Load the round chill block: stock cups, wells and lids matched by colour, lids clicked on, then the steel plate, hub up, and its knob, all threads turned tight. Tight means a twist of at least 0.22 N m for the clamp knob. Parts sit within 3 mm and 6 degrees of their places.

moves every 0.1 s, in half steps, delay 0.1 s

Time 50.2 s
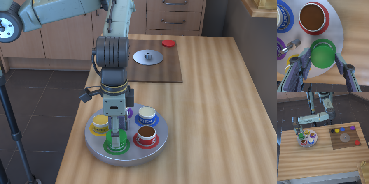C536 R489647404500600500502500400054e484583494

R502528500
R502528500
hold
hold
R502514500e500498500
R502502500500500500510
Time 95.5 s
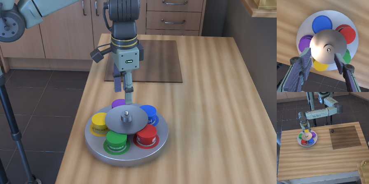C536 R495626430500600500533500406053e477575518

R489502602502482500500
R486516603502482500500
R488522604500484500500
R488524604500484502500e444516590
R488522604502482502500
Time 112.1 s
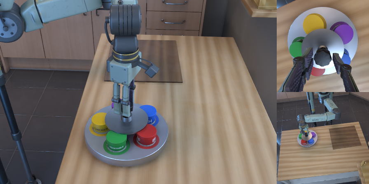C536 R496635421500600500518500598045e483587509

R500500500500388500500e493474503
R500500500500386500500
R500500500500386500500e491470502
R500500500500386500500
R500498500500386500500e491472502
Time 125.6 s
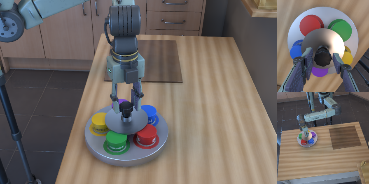C536 R496635421500600500417500444045e480577510

R500500500500396500500e500500502
R500500500500394500500e500502502
R500500500500396500500
R500500500500394500500e500498502
R500498500500396500500e502506502
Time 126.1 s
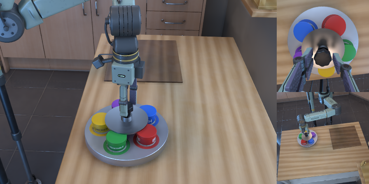C536 R496635421500600500508500400045e480576510

R500500500500396500500
R500500500500404500482
R500500500500436500500e500498502
R500500500500474500500
R500500500500496500500
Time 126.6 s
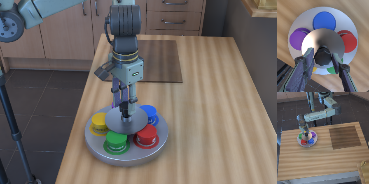C536 R496635421500600500561500421037e480576510

R500500500500510500500
R500500500500548500500
R500500500500586500500e508524502
R500500500500606500500
R502500500500608500500e508528500
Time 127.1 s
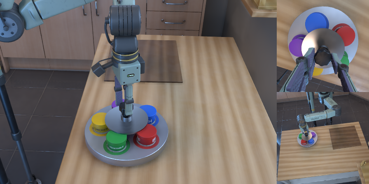C536 R496635421500600500514500401036e482581510

R502500500500610500500
R502500500500610500500e506524499
R500500500500610500500
R500500500500608500500e504520499
R500500500500610500500
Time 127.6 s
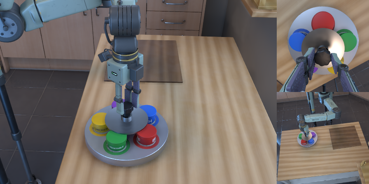C536 R496635421500600500423500436036e483587509

R500500500500608500500e505520497
R500500498500610500500
R500500498500608500500e503514497
R500500498500610500500e498488502
R500500500500608500500e497486505
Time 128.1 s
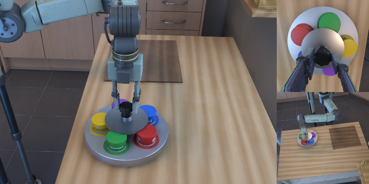C536 R496635421500600500404500530036e484590509

R500502500500610500500e500500500
R500502500500610500500
R500502500500610500500e503512497
R500502500500608500500e498486502
R500502500500610500500e498486502
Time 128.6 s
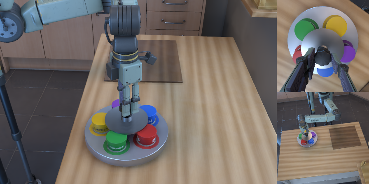C536 R496635421500600500474500597036e484590509

R500502500500608500500
R500502500500610500500e503516495
R500502500500606500500e498490500
R500502500500588500500e496478501
R500502500500562500500
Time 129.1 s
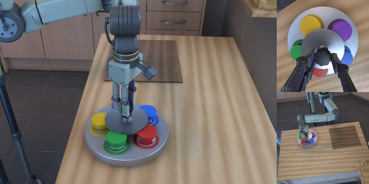C536 R496635421500600500562500579036e484589509

R500502500500534500500
R500502500500516500500
hold
hold
R500502500500504500512
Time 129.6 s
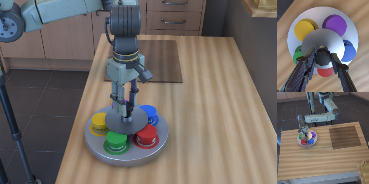C536 R496635421500600500572500569036e484590509

hold
hold
hold
hold
hold
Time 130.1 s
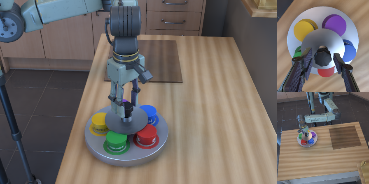C536 R496636421500600500573500568049e484590509

R500496500
R500484500
R500468500500500500516
R500446500
R500430500e494462491
R498428500e492458490
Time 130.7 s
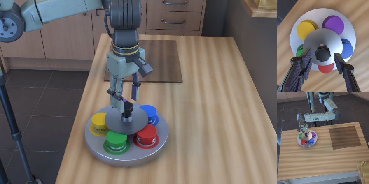C536 R496627421500600500573500568059e483585508

R500438500e492464490
R502458500
R500472500
R500488500
hold
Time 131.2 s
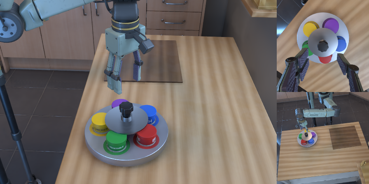C536 R496614421500600500573500568065e482579506

R500500500
hold
hold
hold
hold
